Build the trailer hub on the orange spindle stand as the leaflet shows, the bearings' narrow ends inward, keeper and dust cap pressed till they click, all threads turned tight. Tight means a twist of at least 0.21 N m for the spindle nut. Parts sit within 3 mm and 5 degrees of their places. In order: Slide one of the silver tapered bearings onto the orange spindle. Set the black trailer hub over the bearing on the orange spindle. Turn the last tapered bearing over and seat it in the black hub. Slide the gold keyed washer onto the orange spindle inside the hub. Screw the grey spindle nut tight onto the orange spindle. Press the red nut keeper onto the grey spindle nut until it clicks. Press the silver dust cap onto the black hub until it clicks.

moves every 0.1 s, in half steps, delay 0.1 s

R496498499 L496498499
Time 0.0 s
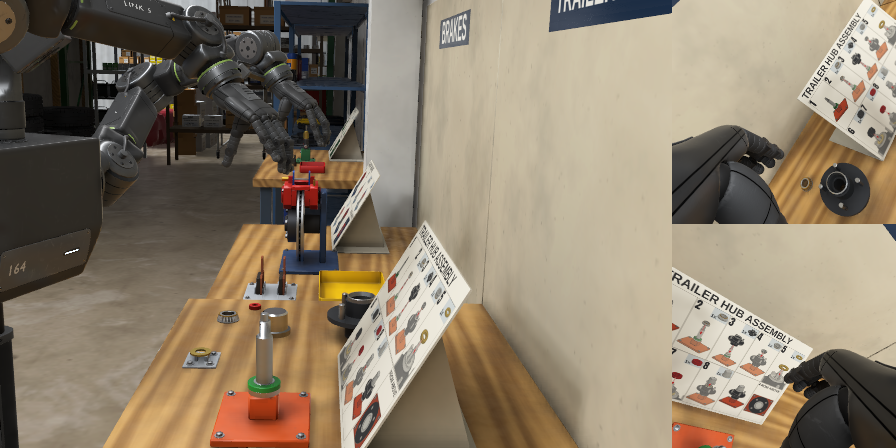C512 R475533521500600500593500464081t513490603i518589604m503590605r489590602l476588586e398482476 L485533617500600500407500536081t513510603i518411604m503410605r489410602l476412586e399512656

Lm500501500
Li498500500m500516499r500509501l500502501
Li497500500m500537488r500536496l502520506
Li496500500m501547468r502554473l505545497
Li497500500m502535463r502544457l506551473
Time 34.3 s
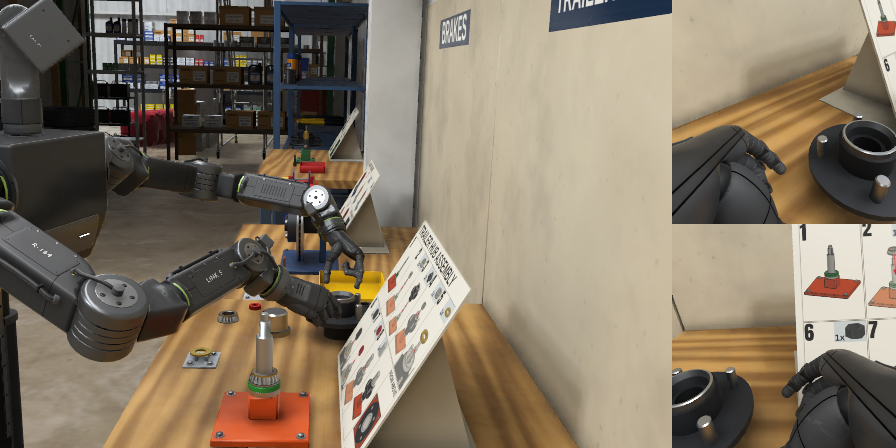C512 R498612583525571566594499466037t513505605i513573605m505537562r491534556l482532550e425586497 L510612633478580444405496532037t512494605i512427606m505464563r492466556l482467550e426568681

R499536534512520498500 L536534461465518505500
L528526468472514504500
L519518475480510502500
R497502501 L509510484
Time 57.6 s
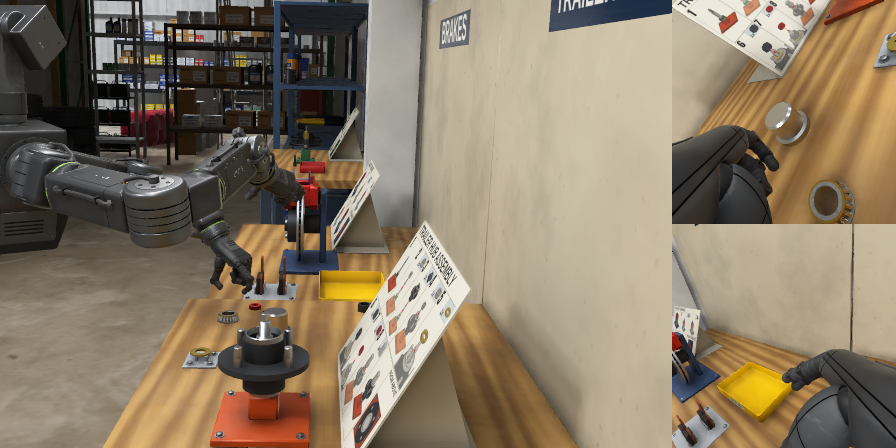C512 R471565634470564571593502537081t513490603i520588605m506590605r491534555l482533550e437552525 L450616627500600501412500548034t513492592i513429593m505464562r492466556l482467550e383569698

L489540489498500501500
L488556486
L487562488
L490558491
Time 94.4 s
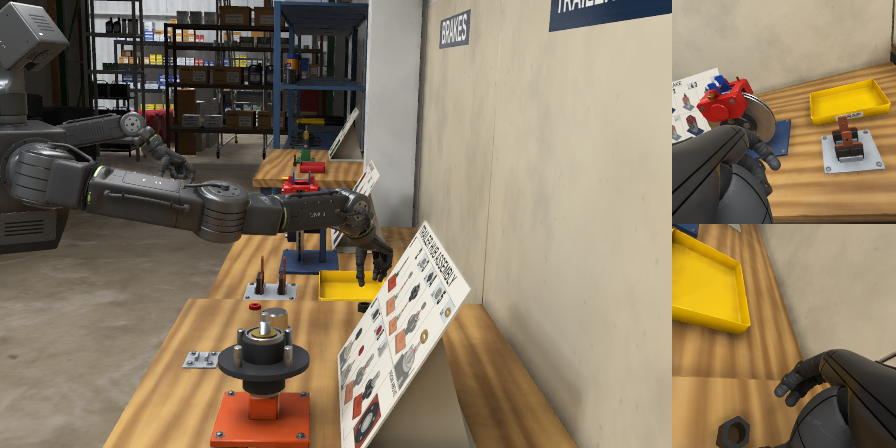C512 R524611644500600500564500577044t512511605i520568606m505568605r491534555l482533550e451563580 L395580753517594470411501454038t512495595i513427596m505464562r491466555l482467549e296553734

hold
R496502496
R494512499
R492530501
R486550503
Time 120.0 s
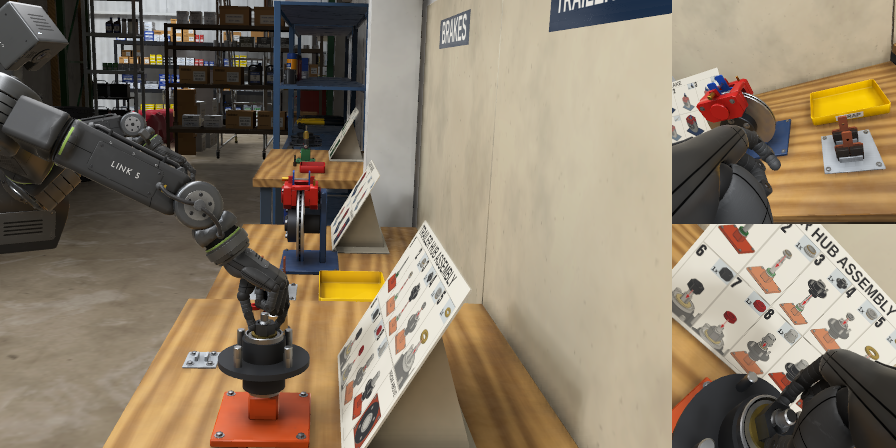C512 R479591512499600500600501492012t506522604i515555605m505538553r492534548l482534543e391511506 L395580753517594470411501454038t512495595i513427596m505464562r491466555l482467549e296553734

R498498496500582498500
R497496494498578498500t519538480i506463478
R497496492498558498500
Rt521538479r499501500
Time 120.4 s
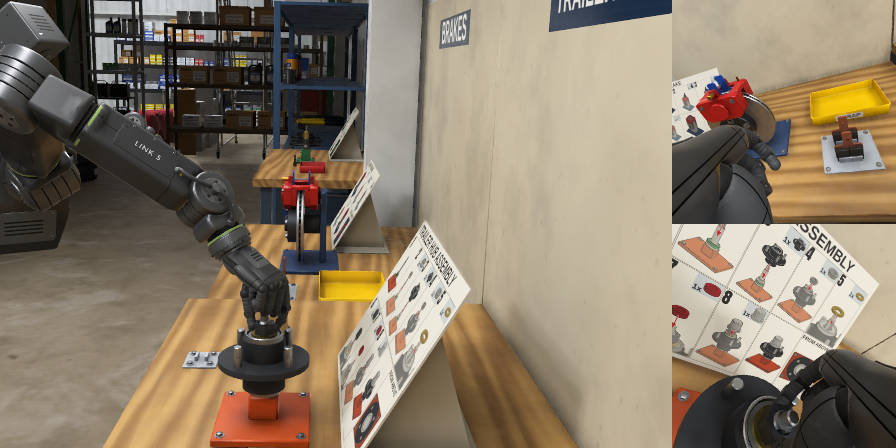C512 R479591512500600501588501452011t502523603i515555605m505538552r492535547l482535542e395508509 L395579753517594470411501454038t512495595i513427596m505464562r491466555l482467549e296553734

hold
R495496494t523539478
hold
hold
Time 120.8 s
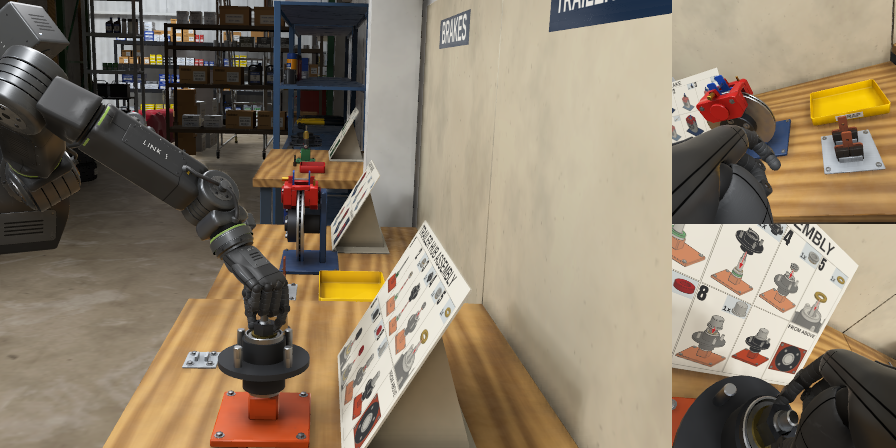C512 R479591512501600501583500445011t503523603i515555605m505538552r491536547l482535542e396508509 L395579753517594470411501454038t512495595i513427596m505464562r491466555l482467549e296553734

Rt520536482i506464479
Rt521533485i502475490m500499503
Rt515514498i499494500m499499520r500500501l500500501
Rt511489504i501515503m499518545r500499503
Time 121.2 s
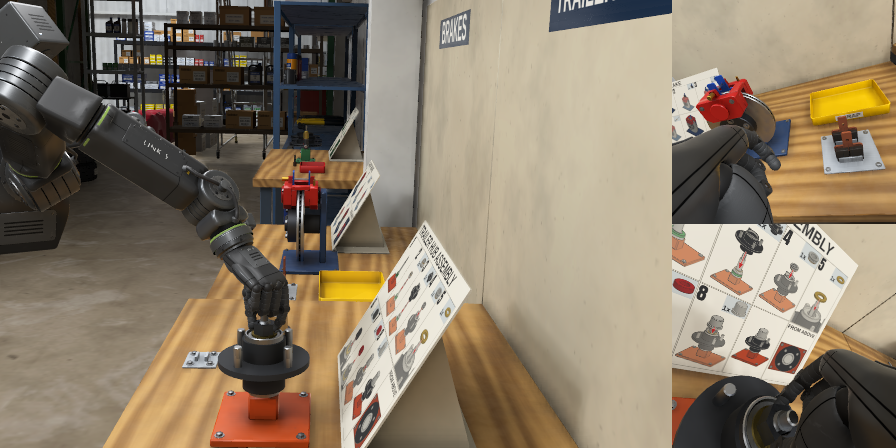C512 R479591512500600501583500445011t504522603i514556605m505537554r491536547l482535542e396508509 L395579753517594470411501454038t512495595i513427596m505464562r491466555l482467549e296553734

R498498496500504502500t507473501i505529499m499540547r501497504l501499504
Rt504470499i504523499m500548531r500499504l501498506
Rt501478497i504517497m501535511r500500503
Rt501489498i502509498m501521502r500499503
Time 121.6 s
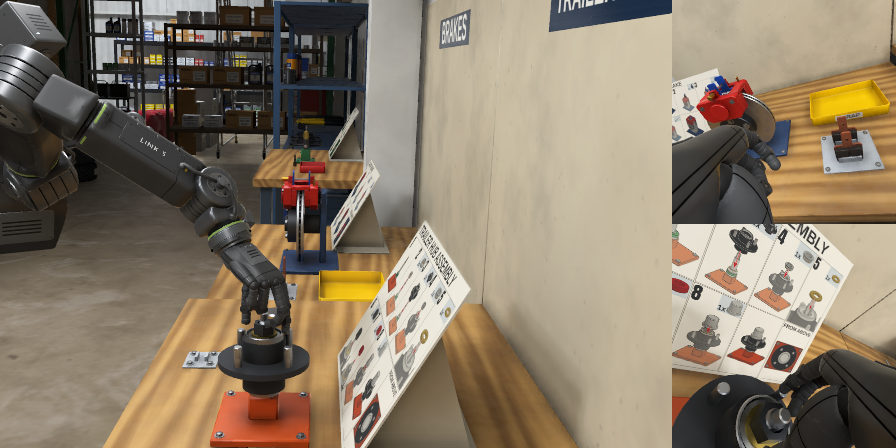C512 R479590512500600500582500443070t512496605i518583606m504574606r492534552l482533547e396508509 L395579753517594470411501454038t512495595i513427596m505464562r491466555l482467549e297553734

Rm501511499r500500502
Rr500500502l500500501
Rm500503500
Rr500500501
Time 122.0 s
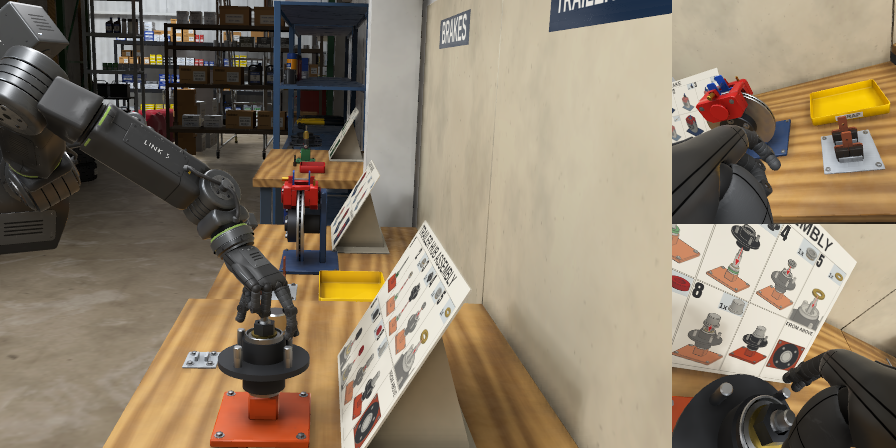C512 R479591511500600501582501443081t513490603i519588605m505590605r492534554l482533550e396508509 L395579753517594470411501454038t512495595i513427596m505464562r491466555l482467549e296553734

R498498500
Rt500507501i501498501m500498500
R498486500t500512501i501492501m500492500
R498474500t500515501i500488501m500488500
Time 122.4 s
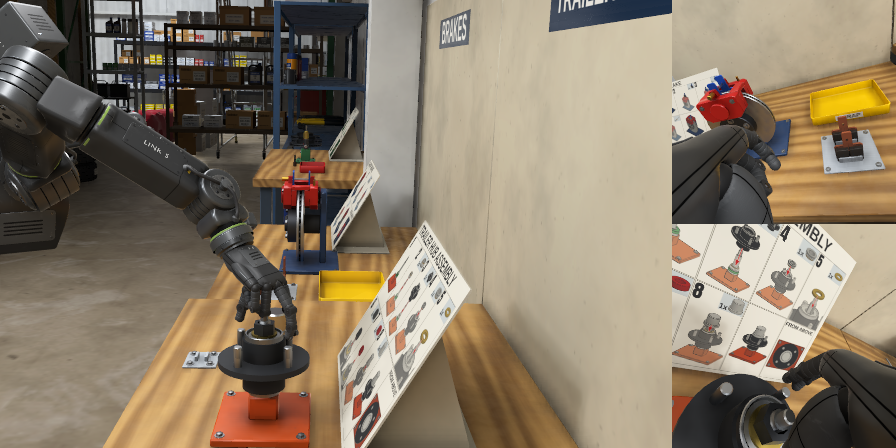C512 R479590512499600501582501443081t513493604i520587605m505588605r492533555l482533550e396508509 L395579753517594470411501454038t512495595i513427596m505464562r491466555l482467549e297553734

R496460517500492500500t500513500i500490500m500488500
R494454537500484500500t499512500i500491499m500488500
R491468567500472500500t499507500i500491499m500488500
R487492592500462500500t500508500i500501500m500499500
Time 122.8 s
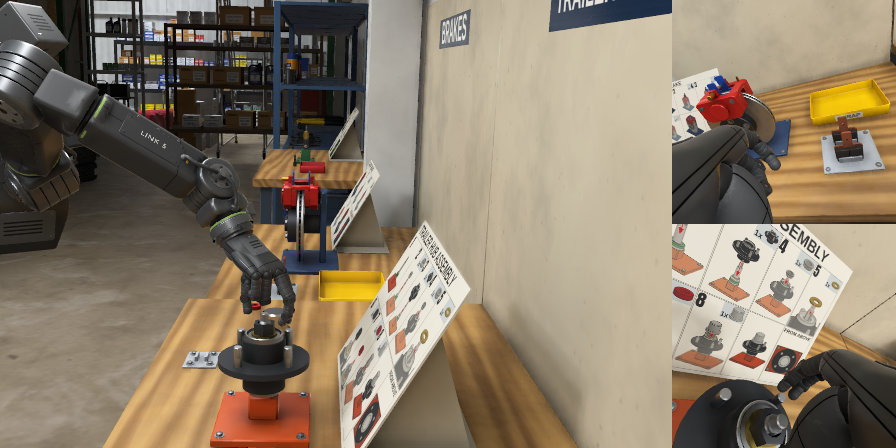C512 R479585515500600500585501447050t513510604i520572605m505573605r492533555l482533550e393505510 L395579753517594470411501454038t512495595i513427596m505464562r491466555l482467549e297553734

R485512610500454500500t501518497i500495500m500494499r500501499l500500499
R484524618502450500500t500501500m500496500r500500501l500500501
R484526622502448500500t501510498i499491499m500491498r500500499l500500499
R484528622502446500500t500492501i500498500m500499500r500500501l500500501
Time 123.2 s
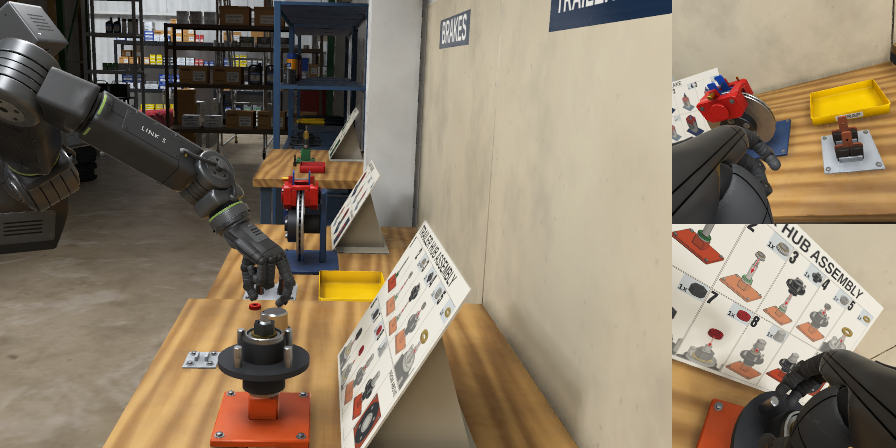C512 R477586532499600500595500469034t513520604i520567605m505566605r492534555l482533550e395507509 L395579753517594470411501454038t512495595i513427596m505464562r491466555l482467549e297553734

R482528622502446500500
R482528622502448500500
R482528622502448500500
R484528622502448500500t500498500
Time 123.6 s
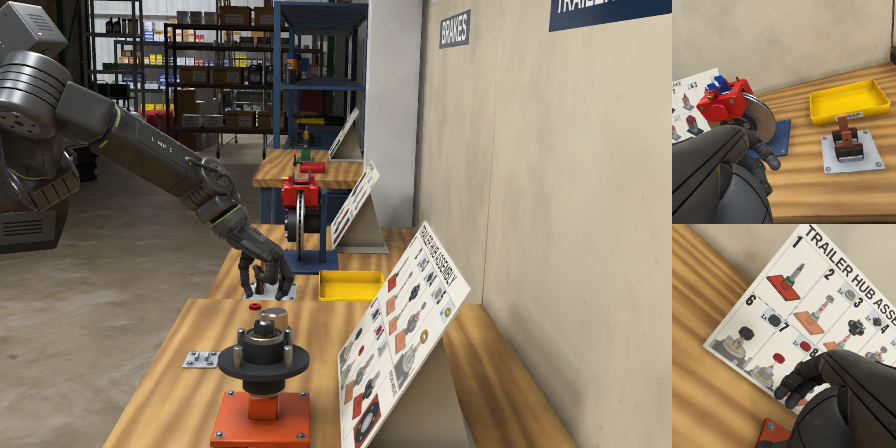C512 R474591552499600500600501498039t513514604i520565605m505566605r492534556l482533550e401512508 L395579753517594470411501454038t512495595i513427596m505464562r491466555l482467549e297553734

R484528622502448500500
R484526622502448500500
R484526622502448500500
R484528622502448500500
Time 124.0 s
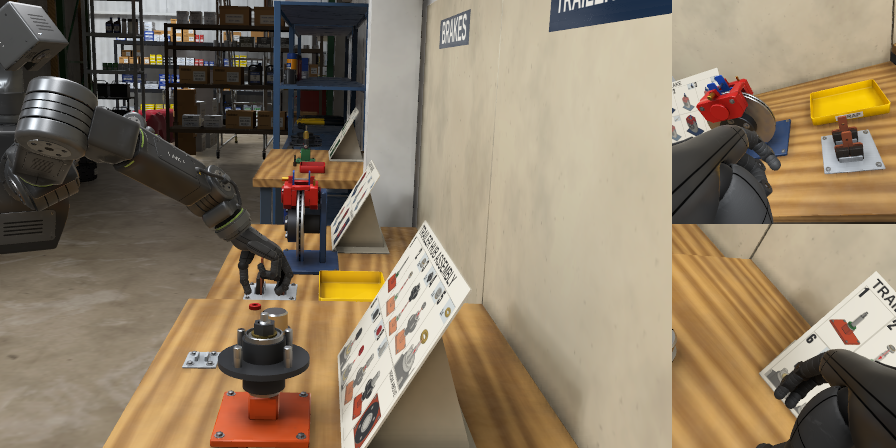C512 R472595571499600500597501526040t513513604i520566605m505566605r492534556l482533551e411522508 L395579753517594470411501454038t512495595i513427596m505464562r491466555l482467549e296553734

R484528622502448498500
R484528622502448498500
R484528620502448500500
R484526618502450500500
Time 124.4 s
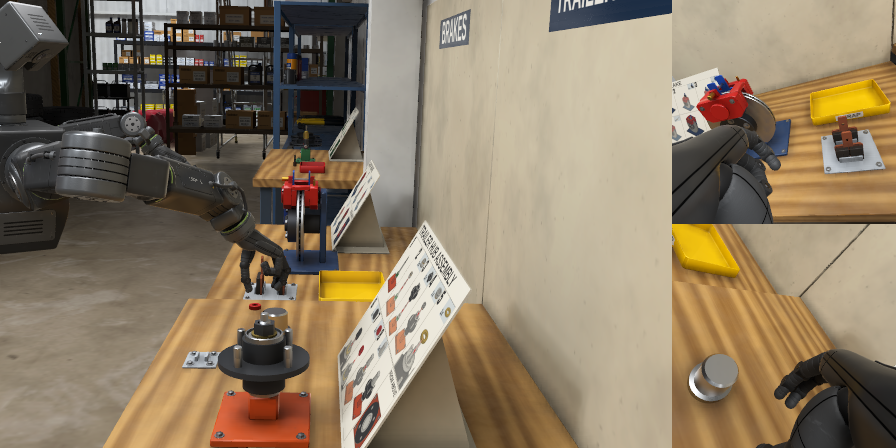C512 R470600591500600499585501553040t513513604i520566605m505566605r492534556l482533551e423546511 L395579753517594470411501454038t512495595i513427596m505464562r491466555l482467549e296553734

R484526618502450500500
R482526622502448500500
R483526626500448500500e549616606
R481526627500446498500e549580606
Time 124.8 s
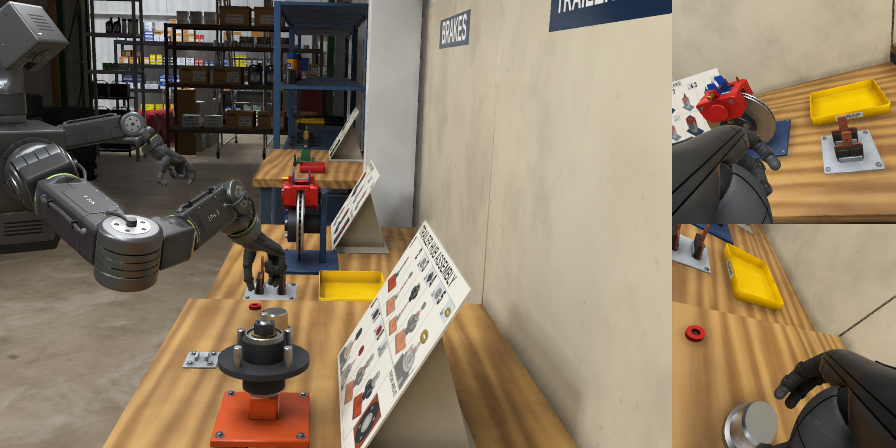C512 R468604610499600500567501574040t513513604i520566605m505566605r492534556l482533551e430574524 L395579753517594470411501454038t512495595i513427596m505464562r491466555l482467549e296553734

R483526624500448498500e547558606
R482526622502448498500e541548604
R483524612502452500500e538528595
R486520598502458500500e533514583
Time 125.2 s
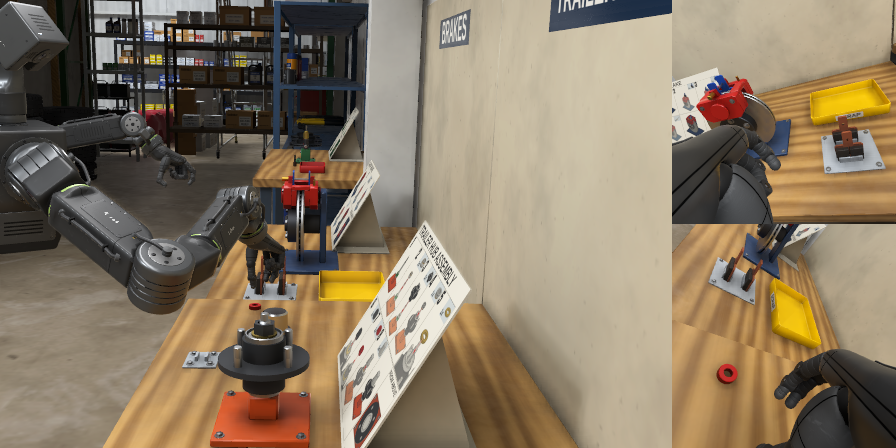C512 R465609630500600499543501590040t513513604i520566605m505566605r492534556l482533551e437583541 L395580753517594470411501454038t512495595i513427596m505464562r491466555l482467549e296553734

R490516577502466500500e525508568
R492512561502474500500e518508556
R494508539502484500500
hold
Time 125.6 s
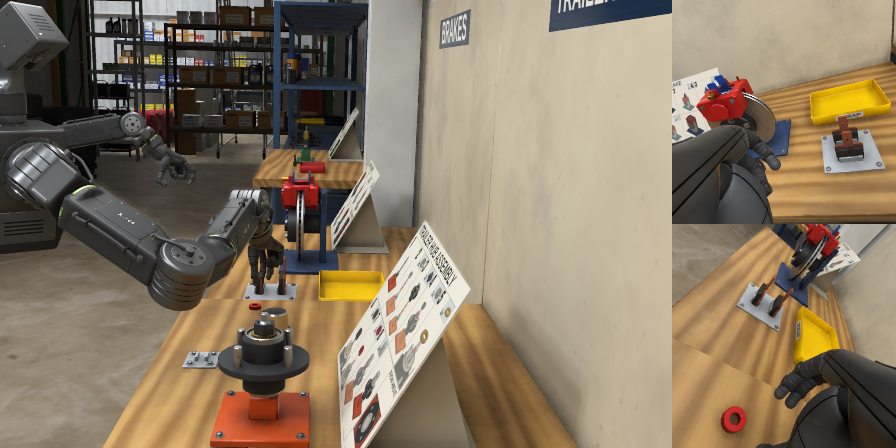C512 R464611643499600499526501597040t513513604i520566605m505566605r492534556l482533551e441584551 L395580753517594470411501454038t512495595i513427596m505464562r491466555l482467549e296553734

hold
hold
hold
hold
R500500498
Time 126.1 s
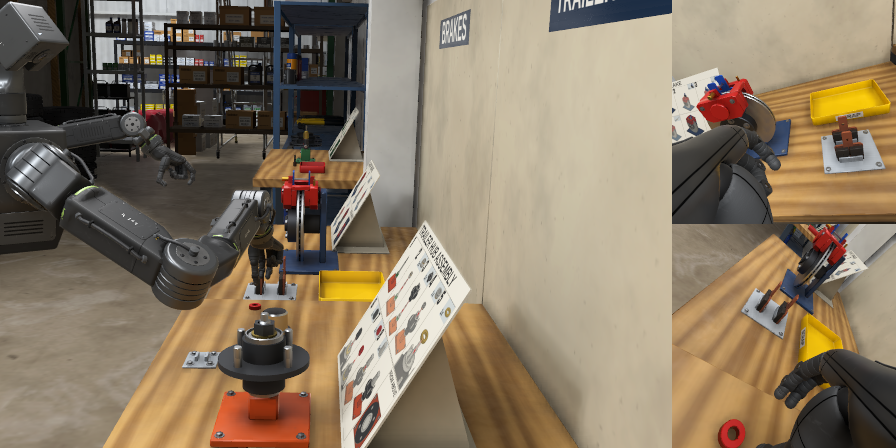C512 R463612645500600500524500597040t513513604i520566605m505566605r492534556l482533551e441584551 L395580753517594470411501454038t512495595i513427596m505464562r491466555l482467549e296553734

R500500496
R502500496
hold
R500500496
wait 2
R496508498
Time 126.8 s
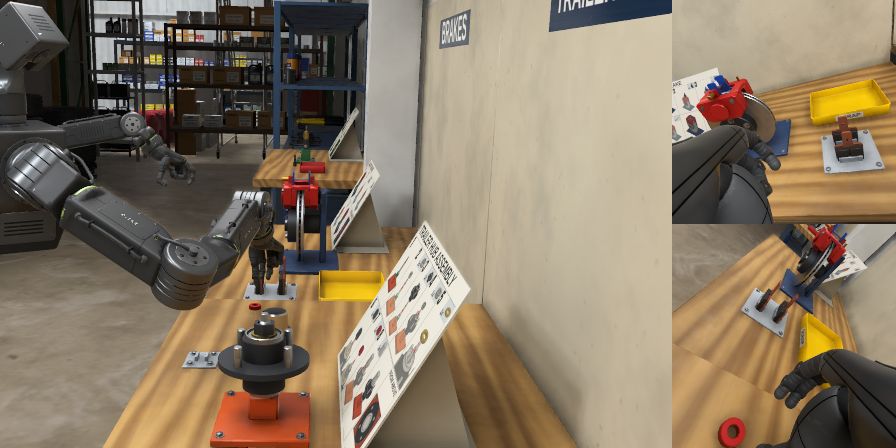C512 R464612644500600500524500597040t513513604i520566605m505566605r492534556l482533551e441584551 L395580753517594470411501454038t512495595i513427596m505464562r491466555l482467549e296553734

R492520499
R484540500
R480556500500498498500
R482562500
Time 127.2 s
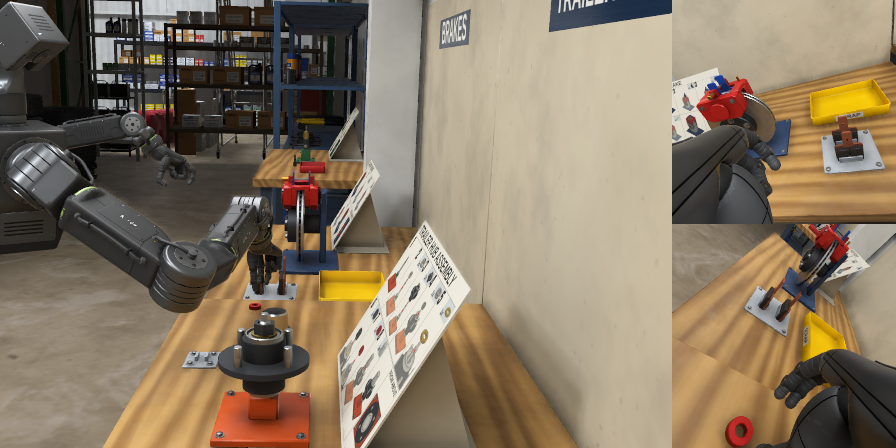C512 R462617644500600500523500597040t513513604i520566605m505566605r492534556l482533551e439586550 L395580753517594470411501454038t512495595i513427596m505464562r491466555l482467549e296553734

R488558499
R492546499
R496536498
hold
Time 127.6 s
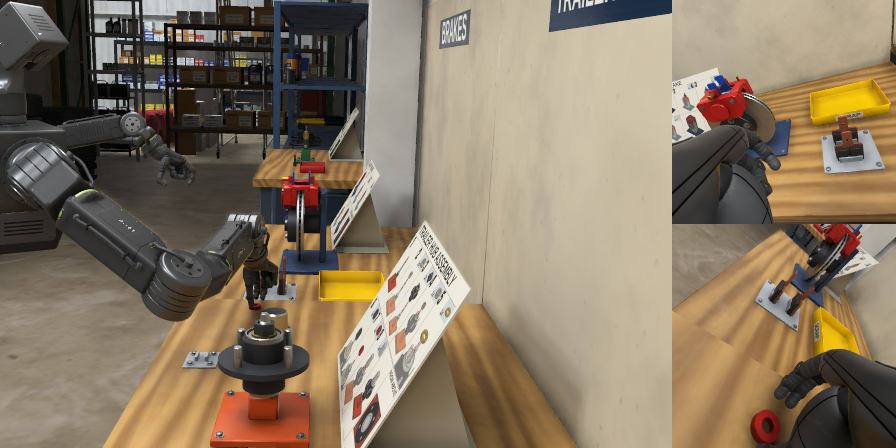C512 R460626645500600500523500597040t513513604i520566605m505566605r492534556l482533551e437589550 L395580753517594470411501454038t512495595i513427596m505464562r491466555l482467549e296553734

R500512496
R500504498
hold
hold
Rt500505500i500495500m500496500
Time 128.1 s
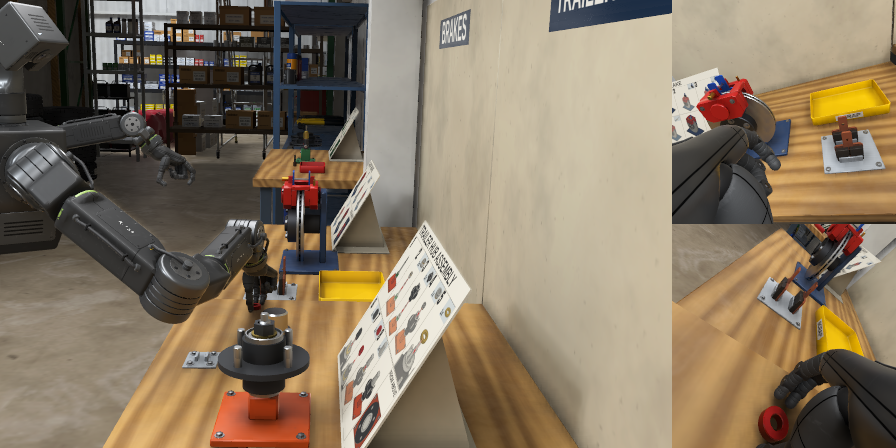C512 R460627645500600500523500597040t513513604i520565605m505566605r492534556l482533551e437590550 L395579753517594470411501454038t512495595i513427596m505464562r491466555l482467549e296553734

hold
Rt500505500m500496500
Rt500504500i500495500m500496500
Rt500504500i500495500m500496500
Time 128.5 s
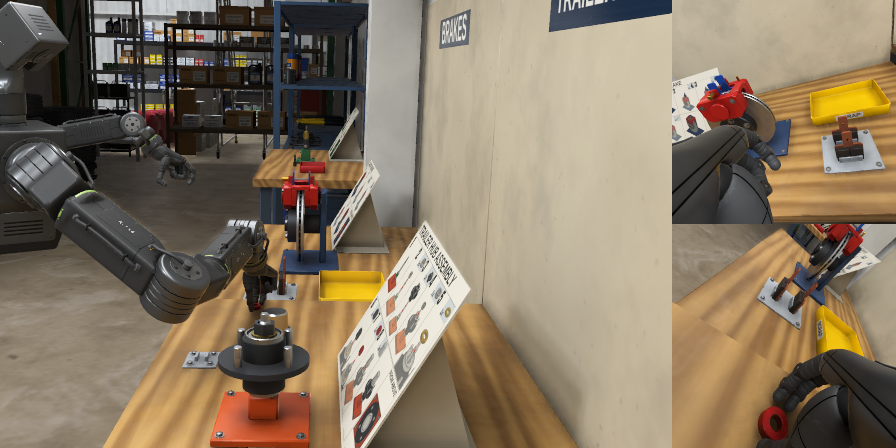C512 R460627645500600500523500597031t513518604i520561605m505561605r492534556l482533551e437590550 L395580753517594470411501454038t512495595i513427596m505464562r491466555l482467549e296553734

Rt500504500i500495500m500496500
Rt500504500i500494500m500496500
Rt500504500i500494500m500496500
Rt500505500i500494500m500496500
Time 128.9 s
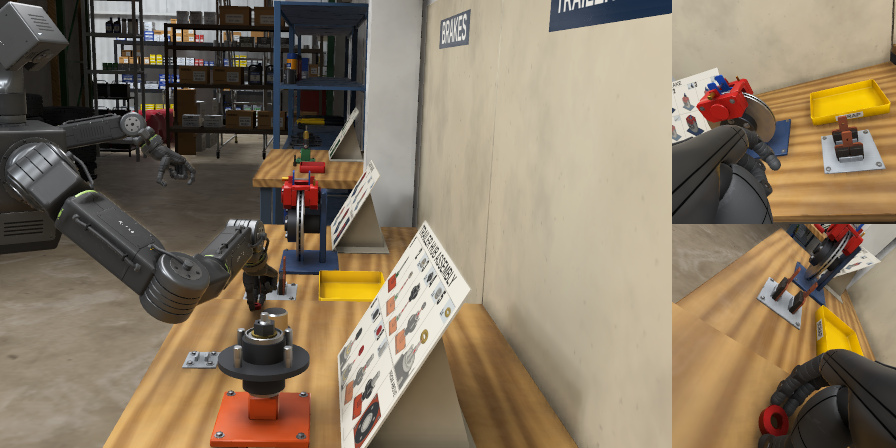C512 R460627645500600500523500597023t513521605i520556606m505556605r492534556l482533551e437590550 L395580753517594470411501454038t512495595i513427596m505464562r491466555l482467549e296553734

Rt500501500i500498499m501500500
Rt500508498i499495498m500497499r500500499l501500499
Rt501515495i498492497m500494497r500500497l501500498
Rt502519494i498490497m499492497
Rl501500498
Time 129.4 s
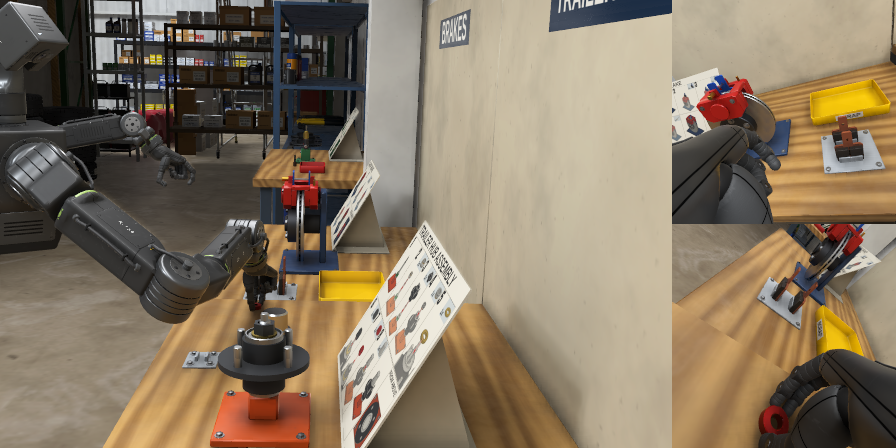C512 R460627645500600500523500597021t513522604i520555605m505556605r492534554l482533549e437590550 L395579753517594470411501454038t512495595i513427596m505464562r491466555l482467549e296553734

Rm500492497r500500498l501500498
Rr500500498
Rr500500498l500500498
hold
Rr500500498l500500498
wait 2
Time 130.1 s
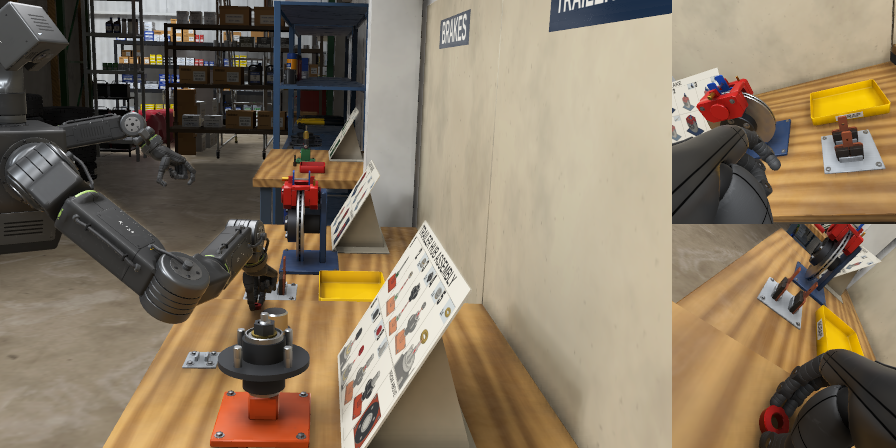C512 R460627645500600500523500597020t513523604i520555605m506556605r492534550l483533545e437590550 L395580753517594470411501454038t512495595i513427596m505464562r491466555l482467549e296553734

R500486498r500501498l500501499
R499472492
R503450470500502500500
R508438439500504500500
R511432406502506500500r499501499l500501499
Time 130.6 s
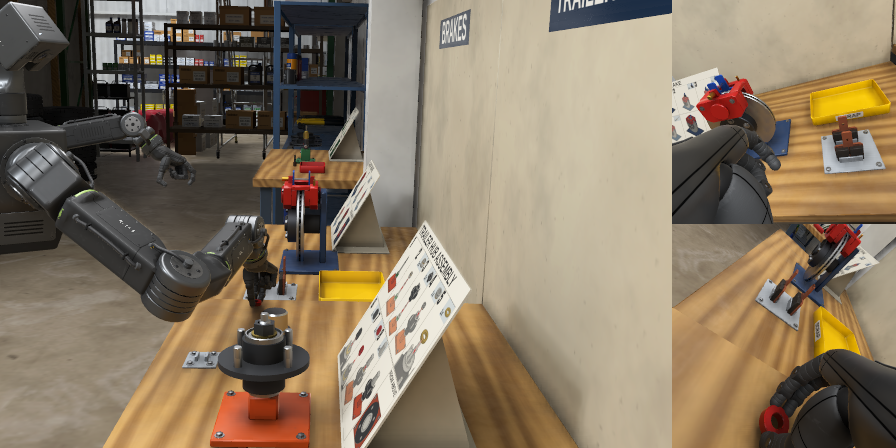C512 R461622642500600500523500597020t513522604i520555605m506556605r492534548l482534544e438587547 L395580753517594470411501454038t512495595i513427596m505464562r491466555l482467549e296553734

R514434382502508500500
R516434366500508500500
R518436359500508502500
R518436359498506502500
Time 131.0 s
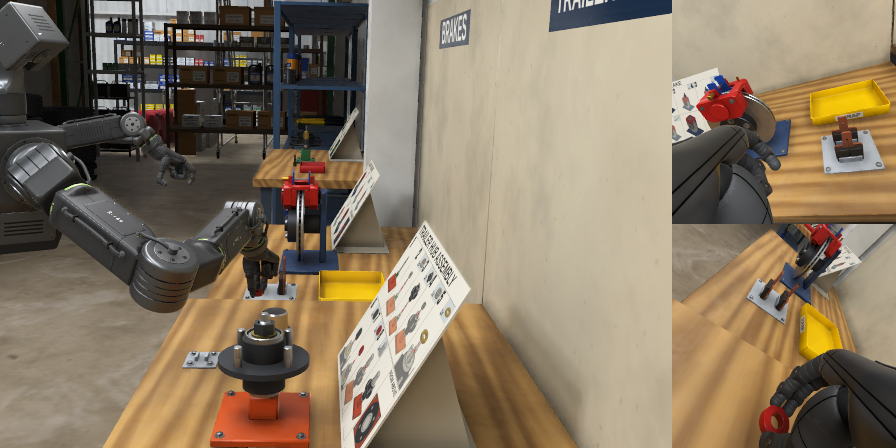C512 R463612624501600501527499596020t513522604i520555605m506556605r491535547l482535543e434575529 L395579753517594470411501454038t512495595i513427596m505464562r491466555l482467549e296553734

R518436359498506500500
R518436359500508500500
R518436359500508500500
R518434359500508500500e421326440
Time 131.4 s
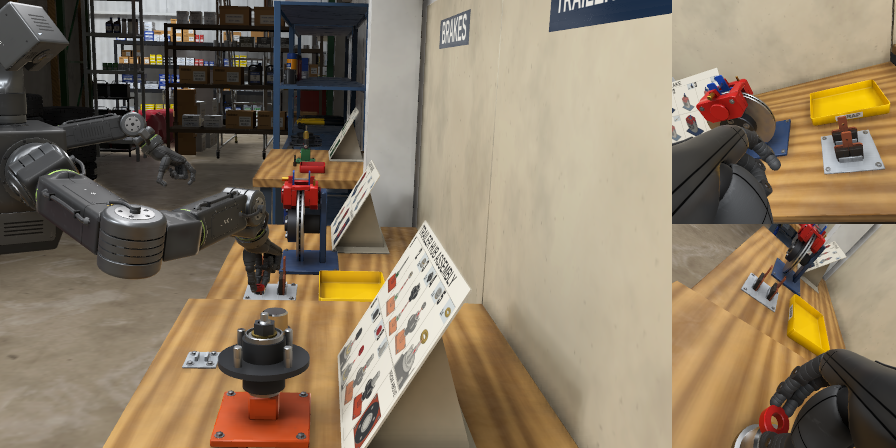C512 R466602602501600501531499595020t513522604i520555605m506556605r491535547l482535543e424552512 L395579753517594470411501454038t512495595i513427596m505464562r491466555l482467549e296553734

R518434359500508500500
R520434357500510500500
R519434355500510500500
R519434355500510500500
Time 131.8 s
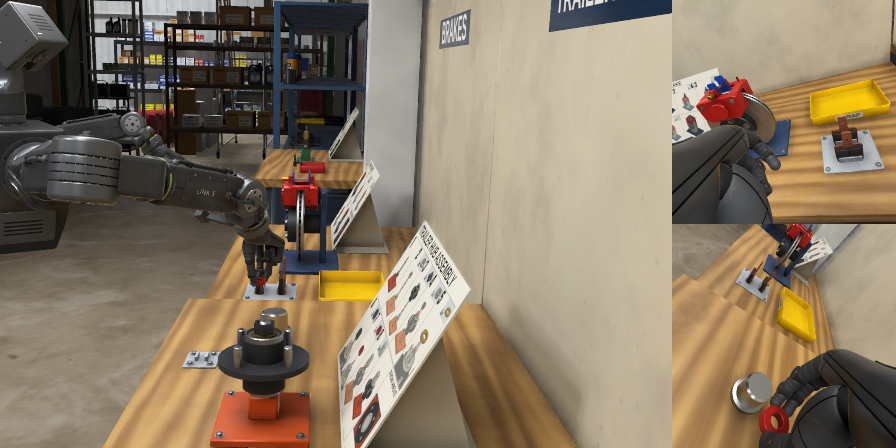C512 R469593581501600500535499594020t513523604i520555605m506556605r491535547l482535543e411529506 L395579753517594470411501454038t512495595i513427596m505464562r491466555l482467549e296553734

R519436355500508500500
R518436357500508500500
R518438357500508500500
R517446355500508500500
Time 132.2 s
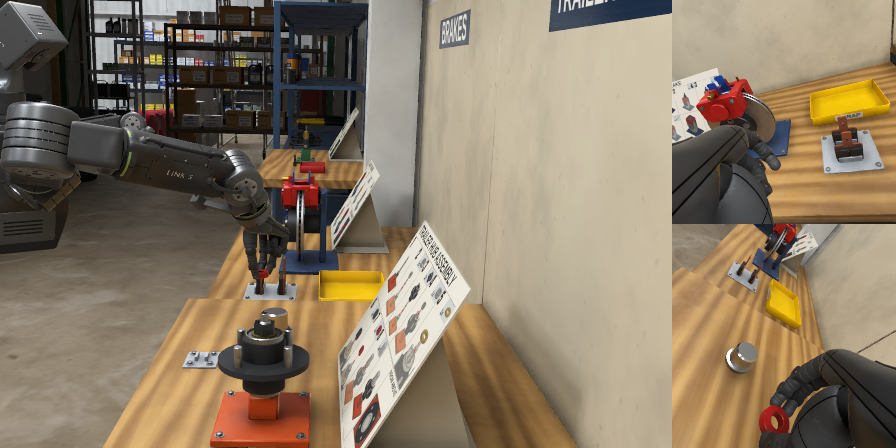C512 R473582558501600501539499592020t513523604i520555605m506556605r491535547l482535543e400524502 L395579753517594470411501454038t512495595i513427596m505464562r491466555l482467549e296553734

R519456351500508500500
R519472347500508500500
R519488347500508500500
R517508355498508500500e506514497
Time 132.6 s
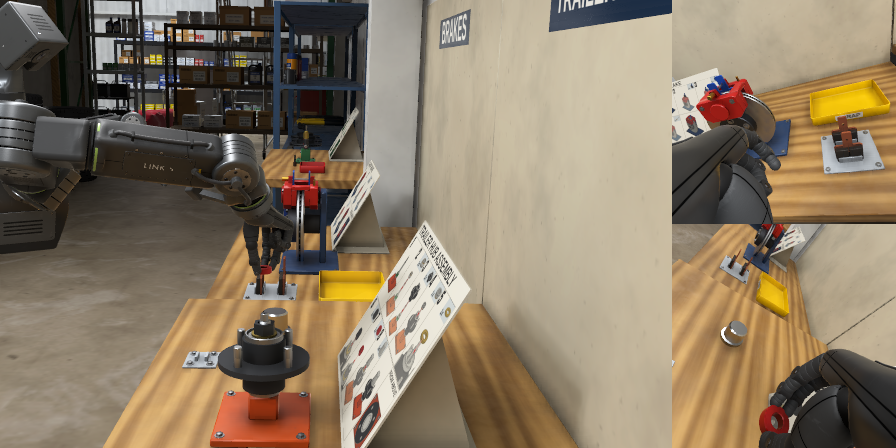C512 R476576535501600501543498590020t513523604i520555605m506556605r491535547l482535543e395526501 L395579753517594470411501454038t512495595i513427596m505464562r491466555l482467549e297553734

R515524370498508500500
R510528398
R507524427498504500500
R504516457
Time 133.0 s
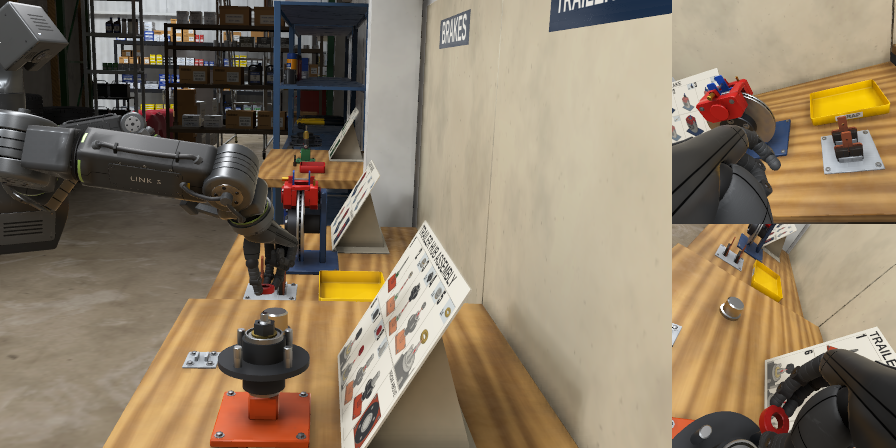C512 R478578517501600501546498589020t513523604i520555605m506556605r491535547l482535543e397528500 L395579753517594470411501454038t512495595i513427596m505464562r491466555l482467549e297553734

R500508478498502500500
hold
hold
hold
